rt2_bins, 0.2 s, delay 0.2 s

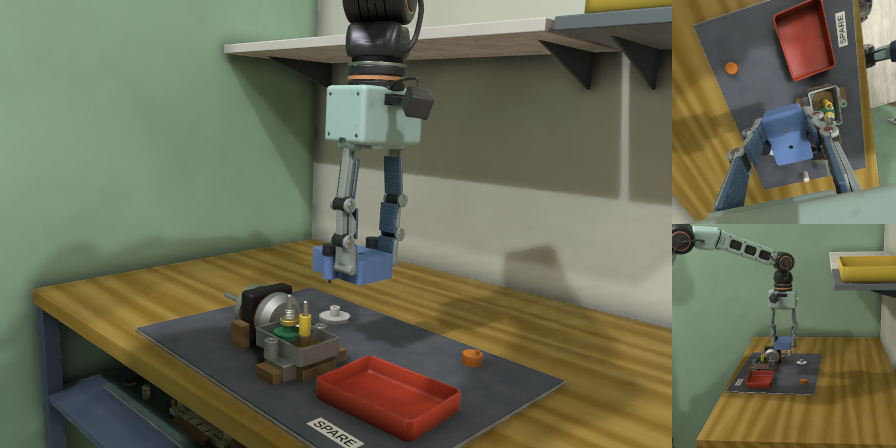R 580 135 131, -1 -1 -100, -100 2 1, 55. Base. Camera 95 -313 288, 68 71 -19, 72 -69 3

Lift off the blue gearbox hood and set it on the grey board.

0 137 128 103 128 128 128 167 128 128 128
